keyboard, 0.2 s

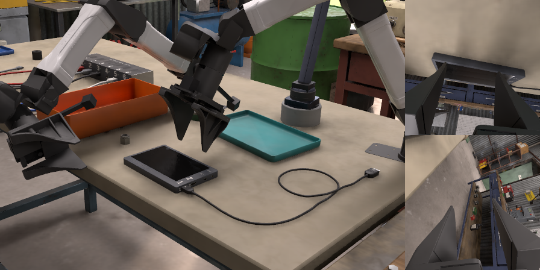R -221 394 868, 61 17 -77, -8 -96 -27, 58. L -9 419 997, -41 84 -36, 68 2 -74, 75. Camera 457, 1 38 93, 100 -2 0

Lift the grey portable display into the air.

R> f8 q2 L> d1 f17 s7 q1 l1
